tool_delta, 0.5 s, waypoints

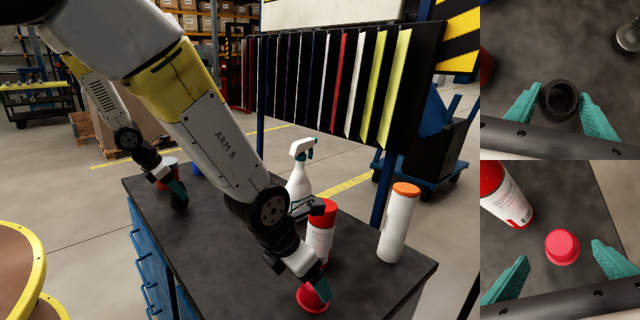R 133 429 395, 42 87 26, 52 0 -85, 94. L -210 443 767, 40 87 30, 60 0 -80, 57. Camera 514, 0 39 92, 100 1 0

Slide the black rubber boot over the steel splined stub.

R500501500500500499500 L521500464500500499495
